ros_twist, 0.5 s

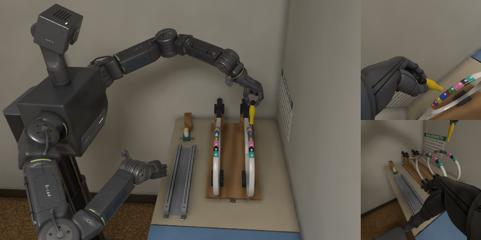R 316 -23 288, -44 41 -80, 74 67 -6, 81, tips 13 -10 103, 18 89 104, 3 90 105, -11 90 102, -24 88 86. L 671 250 436, 0 4 -100, -100 -9 -1, 10, tips 12 -27 104, 20 -50 105, 5 -49 105, -9 -36 47, -18 -35 43. Base. Camera 683 -836 1097, -23 80 -56, 97 22 -8

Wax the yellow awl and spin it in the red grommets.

right_twist: {linear: {x: 0.000, y: 0.003, z: 0.000}, angular: {x: 0.00, y: 0.00, z: 0.00}}
right_gripper: {position: 0.081}
right_thumb: {thumb_x: 0.000, thumb_y: 0.000, thumb_z: 0.000}
right_index: {index_x: 0.000, index_y: 0.000, index_z: 0.000}
right_middle: {middle_x: 0.000, middle_y: 0.000, middle_z: 0.000}
right_ring: {ring_x: 0.000, ring_y: 0.000, ring_z: 0.000}
right_little: {little_x: 0.000, little_y: 0.000, little_z: 0.000}
left_twist: {linear: {x: 0.005, y: 0.002, z: -0.001}, angular: {x: -0.01, y: -0.01, z: -1.55}}
left_gripper: {position: 0.000}
left_thumb: {thumb_x: 0.000, thumb_y: 0.000, thumb_z: 0.000}
left_index: {index_x: 0.000, index_y: 0.000, index_z: 0.000}
left_middle: {middle_x: 0.000, middle_y: 0.000, middle_z: 0.000}
left_ring: {ring_x: 0.000, ring_y: 0.000, ring_z: 0.000}
left_little: {little_x: 0.000, little_y: 0.000, little_z: 0.000}
cmd_vel: {linear: {x: 0.000, y: 0.000}, angular: {z: 0.000}}
